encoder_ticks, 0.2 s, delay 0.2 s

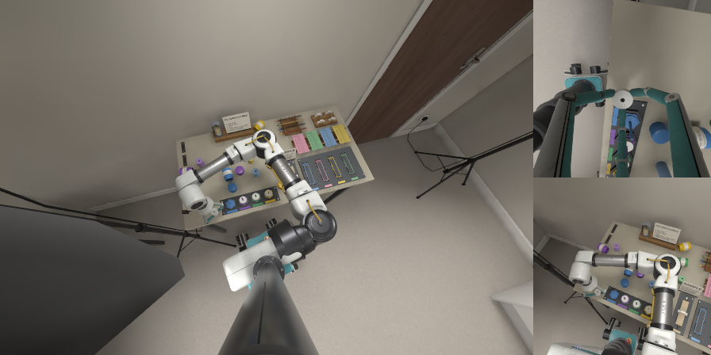R joints 86 3 -92 102 -96 89 -48, 320 157 67, 0 0 -100, 84 -54 -1, 33, tips 0 -21 199, 19 12 199, -21 13 199. Torso joints 377. Camera 49 -26 1016, 33 -15 -93, -42 -91 0
3024,2079,1004,3213,956,3061,1503,33,0,-21,199,19,12,199,-21,13,199,377

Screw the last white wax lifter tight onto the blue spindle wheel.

3078,2177,1035,3288,1021,3087,783,18,0,-10,196,4,3,195,-6,4,195,377
